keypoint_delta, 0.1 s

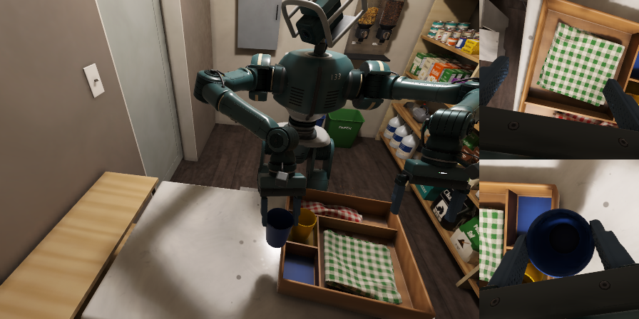R 114 496 392, 1 89 -45, -100 -1 -5, 69. L 441 435 374, -5 93 -36, -98 1 18, 110. Base. Camera 1535, 1 61 79, 100 -2 0

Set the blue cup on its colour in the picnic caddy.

R539510479497499498506499497 L500500500 B500500500
